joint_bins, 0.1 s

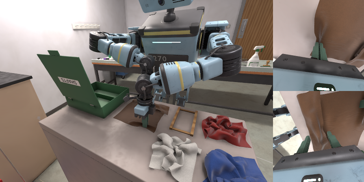R joints 121 17 -111 118 86 -71 11, 362 -33 60, 0 0 -100, 100 0 0, 58. L joints 109 11 -103 79 86 -75 -22, 524 25 14, 0 0 -100, -100 1 0, 2. Torso joints 417. Base. Camera 946 226 420, -78 -44 -44, -47 88 -5

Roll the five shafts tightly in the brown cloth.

130 134 127 123 131 128 117 117 128 128 128 128 128 128 128 11 128 128 128 128
